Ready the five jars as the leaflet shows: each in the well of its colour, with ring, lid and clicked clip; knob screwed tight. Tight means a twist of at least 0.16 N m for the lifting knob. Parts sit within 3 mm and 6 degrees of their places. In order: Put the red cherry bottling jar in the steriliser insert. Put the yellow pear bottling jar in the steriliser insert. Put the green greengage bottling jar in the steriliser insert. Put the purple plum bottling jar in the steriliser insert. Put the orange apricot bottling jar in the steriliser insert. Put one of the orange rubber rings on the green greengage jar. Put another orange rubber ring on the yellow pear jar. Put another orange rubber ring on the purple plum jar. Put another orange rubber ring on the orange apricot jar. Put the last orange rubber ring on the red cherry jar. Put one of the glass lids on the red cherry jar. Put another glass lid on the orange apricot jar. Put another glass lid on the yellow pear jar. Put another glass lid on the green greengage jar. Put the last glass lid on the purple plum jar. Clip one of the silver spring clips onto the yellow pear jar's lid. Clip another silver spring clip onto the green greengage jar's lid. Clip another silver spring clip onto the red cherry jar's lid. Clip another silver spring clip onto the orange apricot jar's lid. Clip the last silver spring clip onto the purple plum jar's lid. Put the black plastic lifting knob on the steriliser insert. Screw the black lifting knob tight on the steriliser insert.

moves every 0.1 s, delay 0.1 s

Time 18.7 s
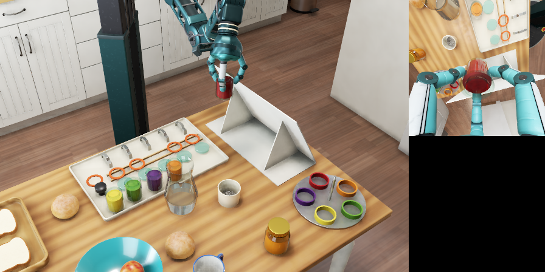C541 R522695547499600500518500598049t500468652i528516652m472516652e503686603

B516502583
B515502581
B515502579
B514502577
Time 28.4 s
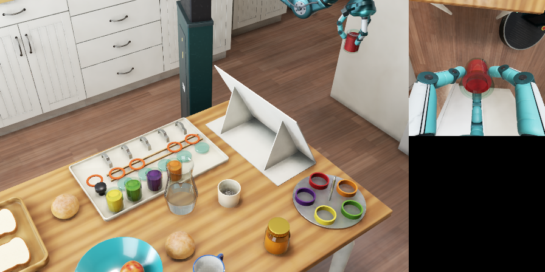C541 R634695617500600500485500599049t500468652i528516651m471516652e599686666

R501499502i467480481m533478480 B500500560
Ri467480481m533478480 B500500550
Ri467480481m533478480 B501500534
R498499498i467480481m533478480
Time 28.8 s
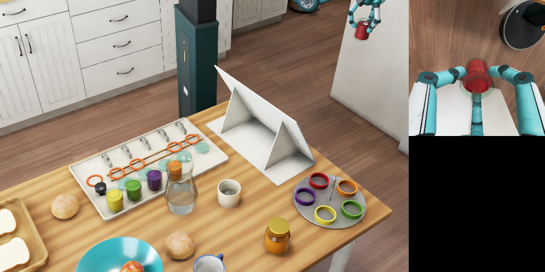C541 R650695642500600500467500594049t500468652i528516651m471517652e606686681

R498499498i467480481m533478480 B502500499
R499499498i467480481m533478480 B505500490
Ri467480481m533478480 B509500484
Ri467480481m533478480 B513500479
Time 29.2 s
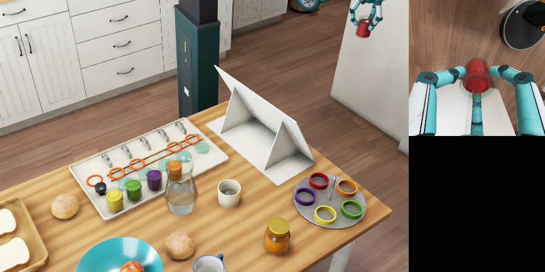C541 R651695643500600500465500594049t500468652i528516651m471517652e607686682

Ri467480481m533478480 B517500474
Ri467480481m533478480 B520499469
R500499500i467480481m533478480 B523499463
R499499499i467480481m533478480 B527499458
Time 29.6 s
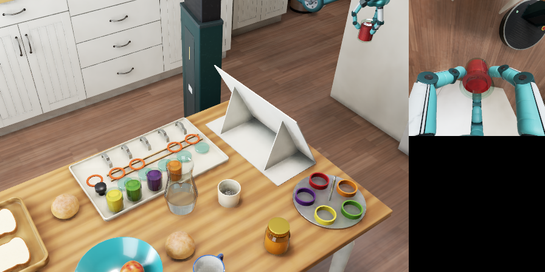C541 R652695635500600500473500596049t500468652i528516651m471517652e610686677

Ri467480481m533477480 B530499453
Ri467480481m533477480 B533499447
Ri467480481m533477480 B535498441
Ri467480481m533477480 B538498436
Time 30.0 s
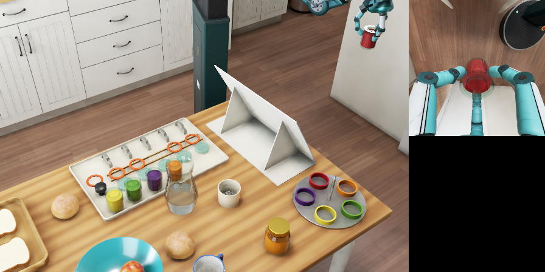C541 R651695623500600500485500599049t500468652i528516651m471517652e616686669

R499500499i467480481m533477480 B540498432
Ri467480481m533477480 B543497428
Ri467480481m533477480 B545497423
Ri467480481m533477480 B546497422
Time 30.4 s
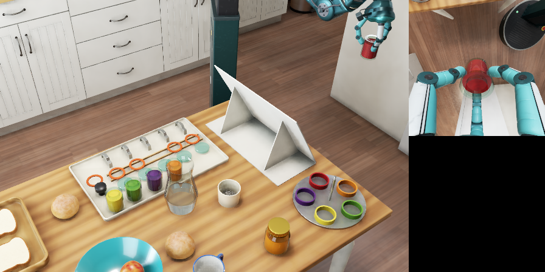C541 R645695603500600500508500600049t500468652i528516651m471517652e621686657

Ri467480481m533477480 B547496420
Ri467480481m533477480 B549496416
R499499499i467480481m533477480 B550496416
Ri467480481m533477479 B551496415
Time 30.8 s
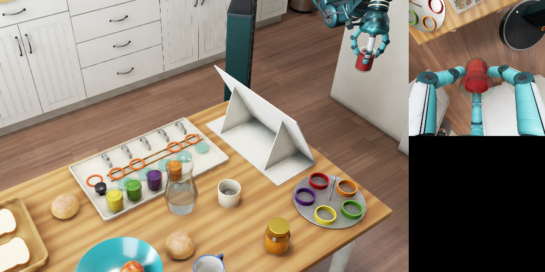C541 R635695583500600500531500595049t500467652i528516651m471517652e624686641

Ri467480481m533477479 B551496413
Ri467480481m533477479 B551495413
Ri467480481m533477479 B551495413
Ri468480481m533477479 B550495416
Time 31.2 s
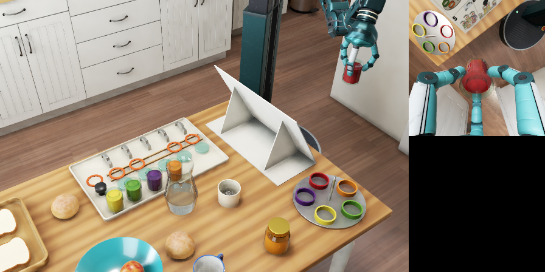C541 R621695566500600500552500586049t500467652i528516651m471517652e623686623

Ri468480481m533477479 B549496419
Ri468480481m533477479 B548496420
Ri468480481m533477479 B547496421
Ri468480481m533477479 B546496423
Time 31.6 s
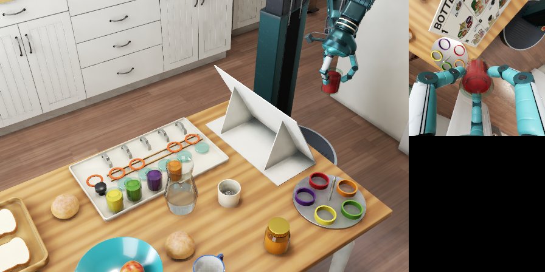C541 R599695551500600500574500567049t500467652i528516651m471517652e617686607

Ri468480481m533477479 B544496428
Ri468480481m533477479 B542496431
Rt500529486i468480481m533476479 B540497436
Ri468480481m533476479 B537497442
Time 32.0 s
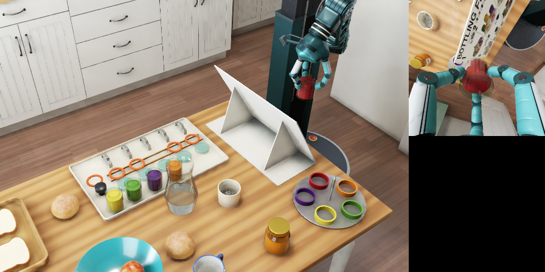C541 R577695544500600500587500549049t500467652i528516651m471517652e609686594

Ri468480481m533476479 B534497446
Ri468480481m533476479 B531498450
R500499501i468480482m533476480 B528498457
Ri468480482m533476480 B525498462
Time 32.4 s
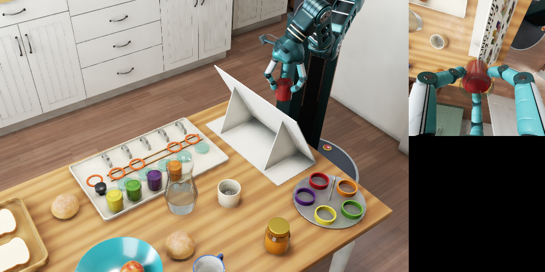C541 R560695542500600500595500532049t500467652i528516651m471517652e600686586

R501498501i468480482m533476480 B522499468
Ri468480481m533476479 B519499475
R501498500i468480481m533476479 B515499479
Ri468480482m533476480 B511499483
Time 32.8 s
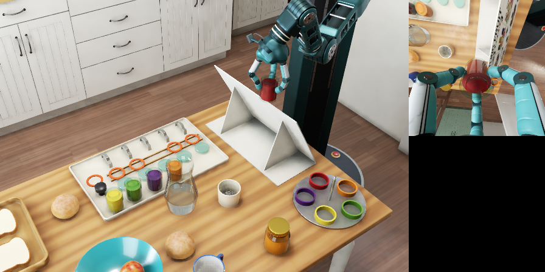C541 R550695542500600500598500521049t500467652i528516651m471517652e594686581

R501499500i468480482m533476480 B508499488
Ri468480482m533476480 B504499493
R501499501i468480482m533476480
Ri468480482m533476480
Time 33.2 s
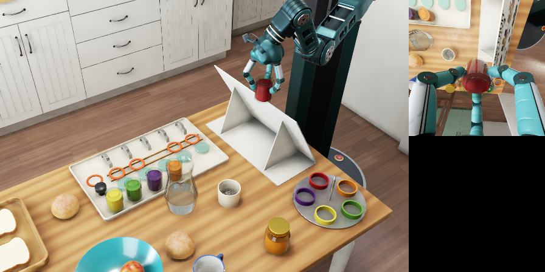C541 R547695541500600500598500518049t500467652i528516651m471517652e593686579

Ri468480482m533476480
Ri468480482m533476479
Ri468480482m533476479
Ri468480482m533476479
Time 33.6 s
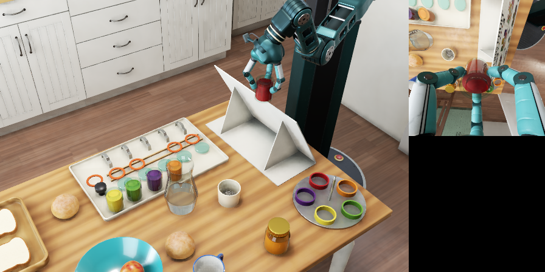C541 R547695541500600500598500518049t500467652i528516651m471517652e593686579

Ri468480482m533476479
Ri468480482m533476479
Ri468480482m533476479
Ri469480482m533476479
R501500499i469480482m533476479 B500500500
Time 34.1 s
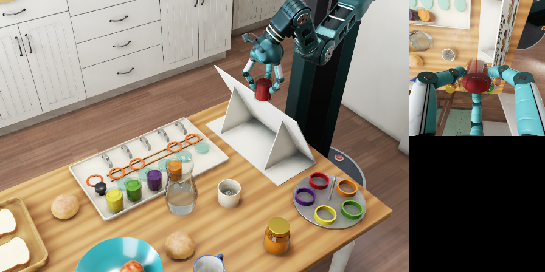C541 R546695542500600500598500517049t500467652i528516651m471517652e592686579

R506504491500503500500i469480482m533475479
R511510481500506500500i469481482m533475479
R517517469500508500500i469481482m533475479
R522521461500510500500i469481482m533475479
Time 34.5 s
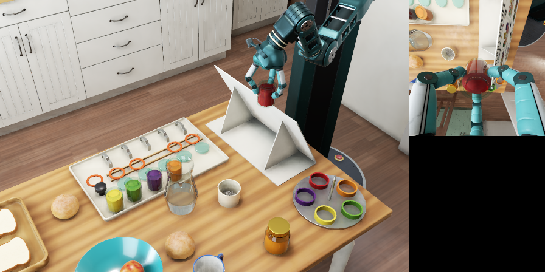C541 R549697538500600500599500513049t500467652i528516651m471517652e595686577

R525523458500511500500i469481482m533475479
R526524460500511501500i469481483m533475479
R529527465500511501500i469481483m533475479
R533529472499511500500i469481483m533475479
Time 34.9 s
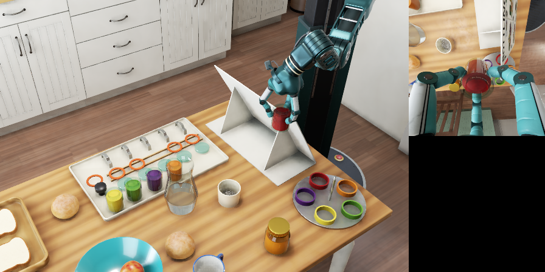C541 R560709519500600501600500496049t500467652i528516651m471517652e604684570

R537534484499510500500i469481483m533475479
R538537495500509500500i469481483m533475479
R537540502500509500500i469481483m533475479
R535540505500508500500i469481483m533475479
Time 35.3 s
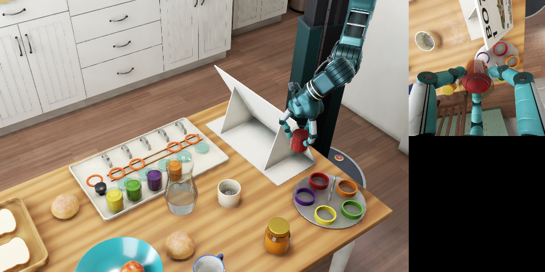C541 R576724513500600500598500481049t500467652i528516651m471517652e614689567

R533541509500508500500i469481483m533475479
R532541511500509500500i469481483m533475479
R530542514500510499500i469481483m533475479
R529543517501510499500i469481483m533475479
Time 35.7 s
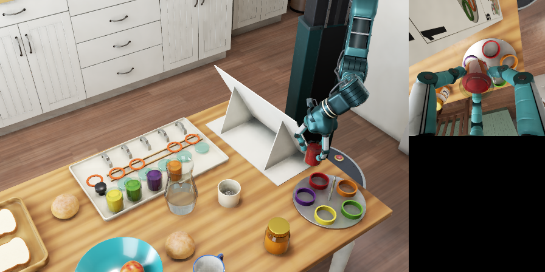C541 R590742517500600500595500468049t500467652i528516651m471517652e623703572

R525543518501510499500i469481483m533475479
R521541516500509500500i469481483m533475479
R512535510500506500500i469481483m533475479
R505526504i469481483m533475478
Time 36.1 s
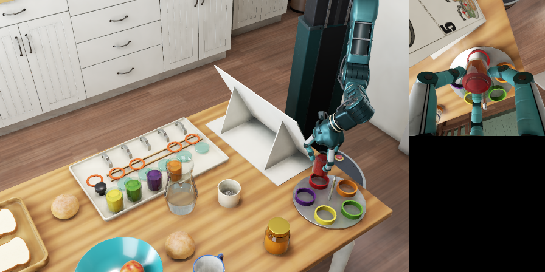C541 R600761525500600500590500456049t500467652i528516651m471517652e629714579

R501514501i469481483m533475478
Ri469481483m533475478
Ri469481483m533475478
Ri470481483m533475478
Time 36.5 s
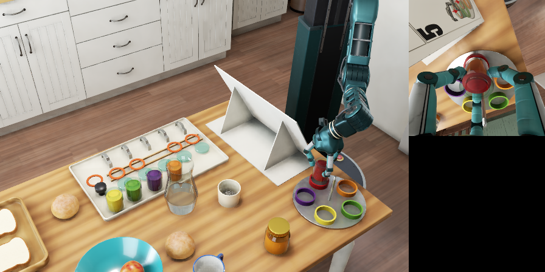C541 R600766525500600500589500455049t500467652i528516651m471517652e630716581

Ri470481483m533475478
Ri470481483m533475478
R500503499i470481484m533475479
R499510498i470481484m533475479
R499514498i470481483m533474478
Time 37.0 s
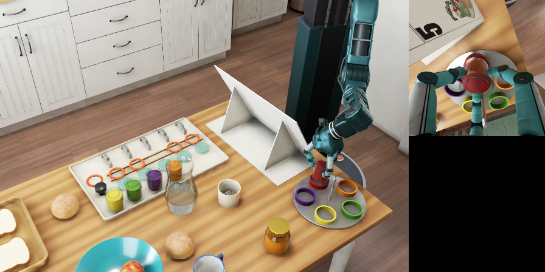C541 R600767525500600500589500455049t500467652i528516651m471517652e630715581

R499514499i470481483m533474478
R500509500i470481484m533474479
Ri470481484m533475479
R501500500i470481484m533474479
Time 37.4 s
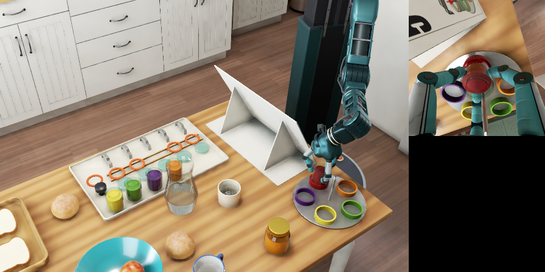C541 R600773524500600500589500455049t500467652i528516651m471517652e630715581

Ri470481483m533474478
Ri470481484m533474479
R500500500t500515495i484490494m518486492
R500499500t500500501i499500500m501500500
Rt500499500i501500500m499500500
R500498500t500499500i501501500m499500500
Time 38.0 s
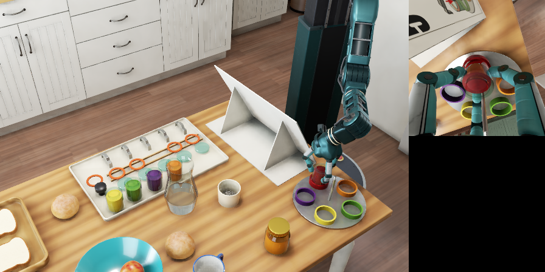C541 R600772524500600500589500455050t500466652i528516652m470517652e630715581

R500492500t500499499i501501500m499500500
R500481500t500498500i502501500m499501500
R498469498500499500500t500492500i507504500m494504500
R495459494500495500500
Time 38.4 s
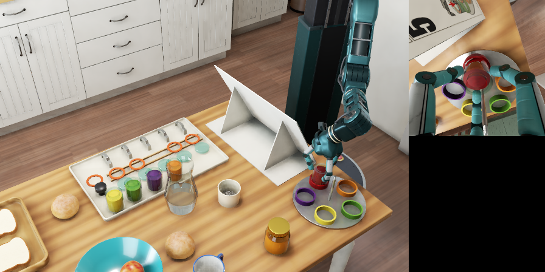C541 R600769524500600500589500455055t500464652i531518652m469518652e630715581

R490453488500491500500
R485453483500488500500
R481454483500486500500
R478454486500486500500
